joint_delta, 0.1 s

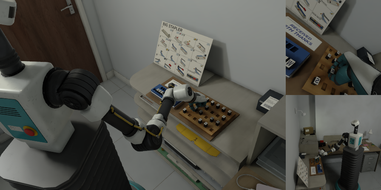R joints 6 26 79 4 -55 38, 462 -477 42, 0 0 -100, 81 -58 0, 4, tips 15 32 124, 17 59 126, 6 44 71, -9 40 63, -21 39 57. Torso joints 442. Base. Camera -411 -565 965, 68 30 -67, 26 -95 -15

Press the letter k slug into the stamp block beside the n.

R500500500500500500496t501508498i501491497m500500498r500500498l500501498 B500500500
